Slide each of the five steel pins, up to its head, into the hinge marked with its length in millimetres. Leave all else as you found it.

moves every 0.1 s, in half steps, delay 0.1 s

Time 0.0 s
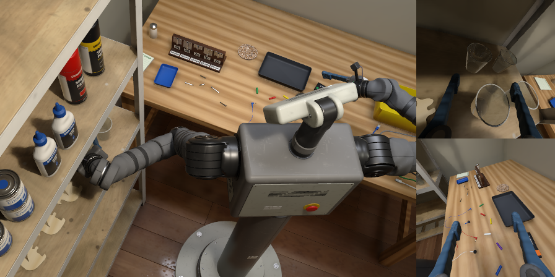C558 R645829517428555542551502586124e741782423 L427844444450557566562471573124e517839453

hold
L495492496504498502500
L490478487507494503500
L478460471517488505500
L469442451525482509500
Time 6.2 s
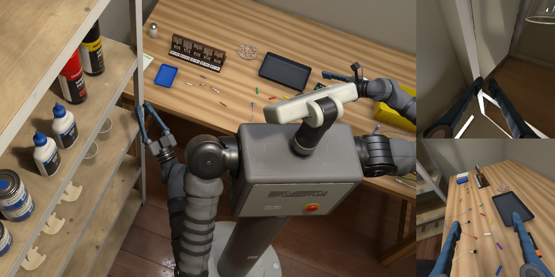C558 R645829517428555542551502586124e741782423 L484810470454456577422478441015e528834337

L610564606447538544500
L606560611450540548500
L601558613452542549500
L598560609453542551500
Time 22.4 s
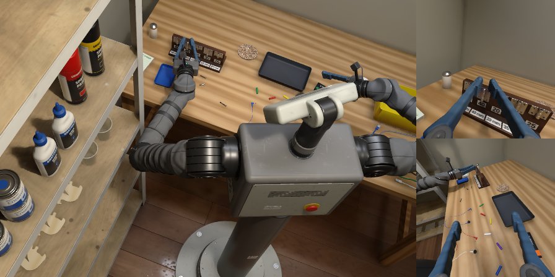C558 R645829517428555542551502586124e741782423 L521843574503505600600497497015e486837433

L516504455460492467500
L522512446450490460500
L524516441443486457500
L525522439437482454500
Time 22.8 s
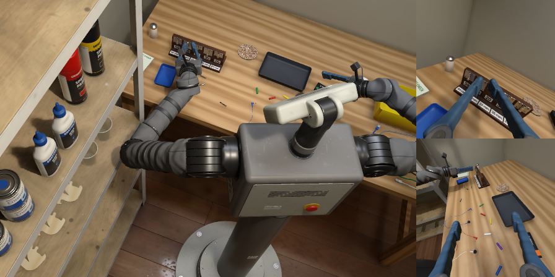C558 R645829517428555542551502586124e741782423 L523843567501526596597477505015e478832433

L526524437435476454500
L524528436433470453500
L521532437433466455500e550512546
L516534439431460458500
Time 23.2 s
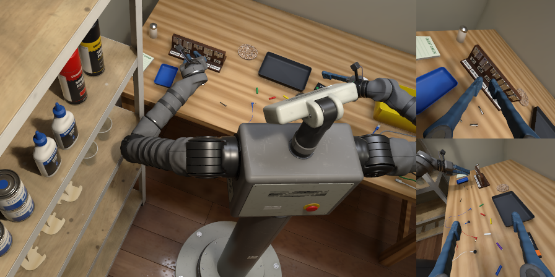C558 R645829517428555542551502586124e741782423 L527847557500559581586458530015e479830437

L511540441429456462500
L503544444429450468500
L497546448429446473500
L490548454429442477500
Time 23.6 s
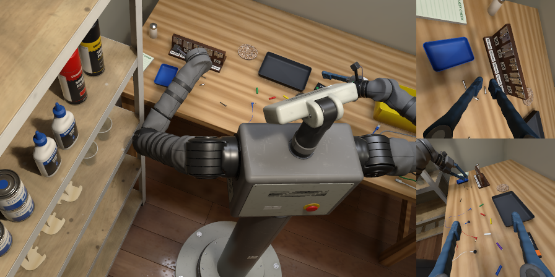C558 R645829517428555542551502586124e741782423 L528854547499585553565460565015e488831446

L485550460429442482500
L483546470437448489500
L481540478448458494500
L487528485461472498500
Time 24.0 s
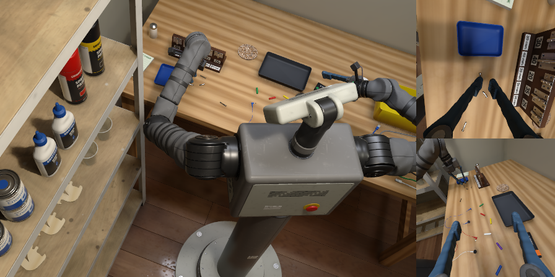C558 R645829517428555542551502586124e741782423 L526862541498599517537485592015e496828456

L489520491474486499500
L494510495484494502500
L496506498
hold
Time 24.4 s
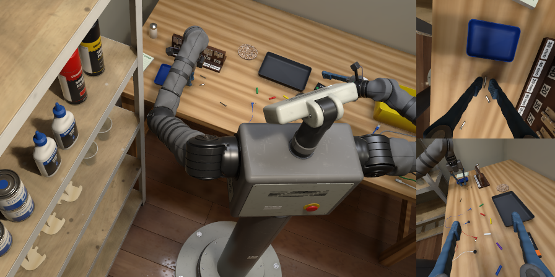C558 R645829517428555542551502586124e741782423 L524865539497600501529500596015e499823462

hold
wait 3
L492504503
L485510504
L478514505
